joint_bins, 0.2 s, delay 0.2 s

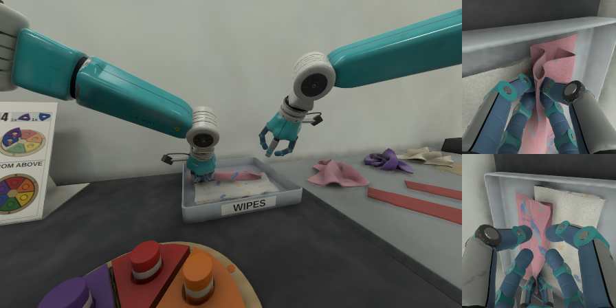R joints 88 50 -84 97 60 -59 -70, 605 -156 133, 59 11 -80, -70 57 -43, 23, tips 0 -18 123, 18 0 123, 0 18 123, -18 0 123. L joints 91 19 -99 67 -123 63 140, 637 59 41, 61 13 -78, 39 81 44, 5, tips 0 8 124, 9 0 125, 0 -10 125, -8 0 126. Torso joints 402. Base. Camera 171 -6 242, 96 -6 -27, -7 -100 0

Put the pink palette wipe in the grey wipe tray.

128 128 128 128 128 128 128 47 128 128 128 128 128 128 128 128 128 128 128 128 128 127 128 125 129 127 125 0 128 128 128 128 128 128 128 128 128 128 128 128 128 128 128 128
